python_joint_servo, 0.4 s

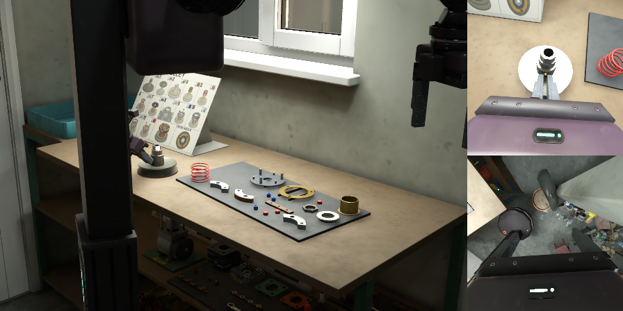R joints 147 4 125 116 31 36 149, 343 -494 1227, 0 0 -100, 0 -100 0, 110. L joints -30 4 75 66 -52 -4 -1, 100 615 851, 62 34 -71, 47 -88 0, 7. Torso joints 939. Base. Camera -236 -1201 1466, 31 90 -31, 94 -33 0
right.servo_j([2.559, 0.074, 2.184, 2.021, 0.540, 0.632, 2.593])
right.gripper.move(0.110)
left.servo_j([-0.531, 0.068, 1.317, 1.155, -0.911, -0.072, -0.024])
left.gripper.move(0.007)
torso.move(0.939)
base.move(0.000, 0.000, 0.000)

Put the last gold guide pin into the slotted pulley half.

right.servo_j([2.558, 0.074, 2.186, 2.020, 0.539, 0.633, 2.594])
left.servo_j([-0.525, 0.074, 1.312, 1.149, -0.907, -0.076, -0.024])
left.gripper.move(0.000)
